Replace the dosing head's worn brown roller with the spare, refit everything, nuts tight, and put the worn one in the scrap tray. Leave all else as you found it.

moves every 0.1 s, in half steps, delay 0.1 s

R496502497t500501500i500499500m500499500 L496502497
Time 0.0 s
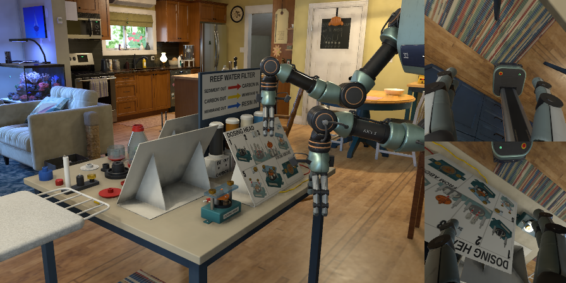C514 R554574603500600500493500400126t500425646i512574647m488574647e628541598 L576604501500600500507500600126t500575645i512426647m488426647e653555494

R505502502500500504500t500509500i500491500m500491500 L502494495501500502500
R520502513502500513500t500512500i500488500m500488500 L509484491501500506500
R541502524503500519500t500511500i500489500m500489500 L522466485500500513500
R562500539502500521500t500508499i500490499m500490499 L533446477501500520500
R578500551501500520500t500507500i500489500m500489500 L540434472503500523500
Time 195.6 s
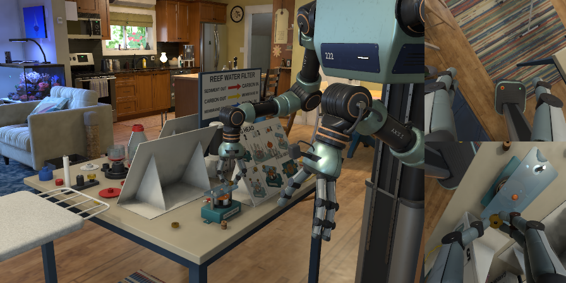C514 R518614569500600500400500506013t500483645i512513646m488513646e587543603 L545577421467594490469500595126t500575645i512426647m488426647e631555451

R496504502500614500500
R496504502500614500500
R496504502500612500500
R497504504500610500500
R497504504499604498500
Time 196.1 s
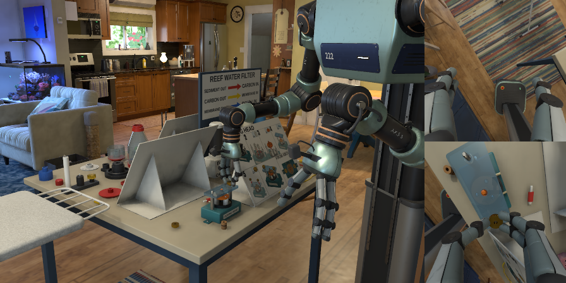C514 R518614569500600500457500590013t500483645i512513646m488513646e587543603 L545577421467594490469500595126t500575645i512426647m488426647e631555451

R497504504499590498500
R497504504500574500500
R497504504500556500500
R499504503500532500500i500477488
hold
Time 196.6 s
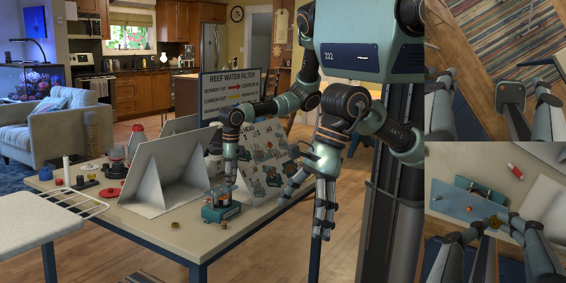C514 R518615569500600500524500597013t500483645i512511645m488514646e587543603 L545577421467594490469500595126t500575645i512426647m488426647e631555451

R501502502
hold
Rt500525487i500483492m500479491
Rt500509497i500494498m500493498
Rt500499500i500501500m500501500
R501502502t500498500i500502500m500502500
R501500502499500498500t500497500i500503500m500503500
R501492502t500497500i500504500m500504500
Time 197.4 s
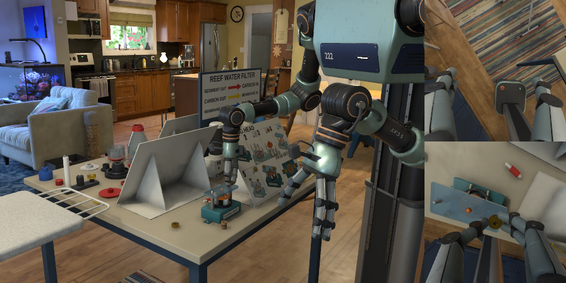C514 R518614569499600500526500596018t500480645i512513646m488517647e587543604 L545577421467594490469500595126t500575645i512426647m488426647e631555451

R497484499500496500500t500495500i500509500m500506500
R481480489500474500500i500509500
R462480477500450500500t500499500i500506500
R444488463499430498500
R432498453499416498500
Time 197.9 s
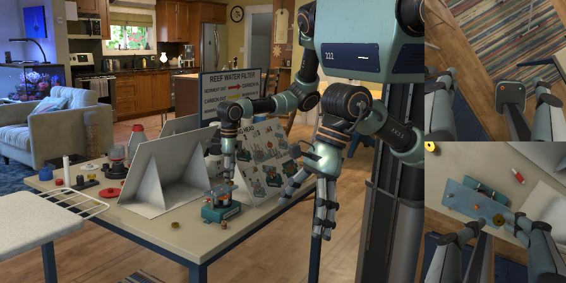C514 R513609566500600500501500600030t500475645i512523646m488523647e581546599 L545577421467594490469500595126t500575645i512426647m488426647e631555451

R428506449500408500500
R429512450500406500500
R429516450500404500500
R429520450501404502500
R425526448501400502500
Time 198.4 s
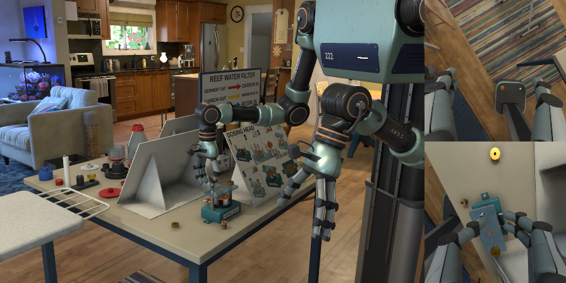C514 R496610553501600500431501572030t500476645i512523646m488523647e569553580 L545577421467594490469500595126t500575645i512426647m488426647e631555451

R426534450500400500500
R429542450500398500500
R436550456498400501500
R447558464498406501500
R462560477499420503500
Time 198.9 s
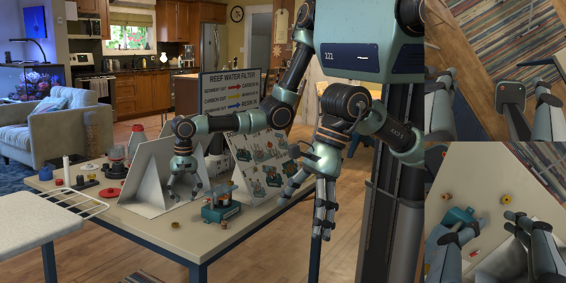C514 R477619539501600500401501485030t500476645i512523646m488523647e551552561 L545577421467594490469500595126t500575645i512426647m488426647e631555451

R477556485499434503500
R488544493501454502500
R492534497500470500500
R496526500500484500500
R496518502
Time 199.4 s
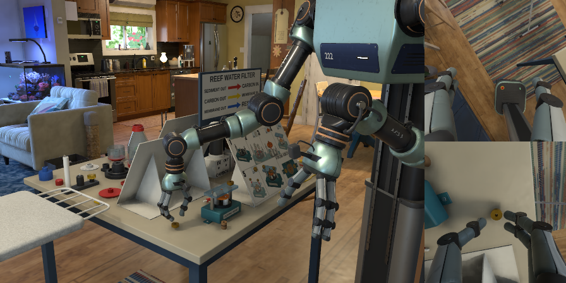C514 R472632535500600500423500436030t500476645i512523646m488523647e542548554 L545577421467594490469500595126t500575645i512426647m488426647e631555451

hold
R496508500
hold
hold
R496512500
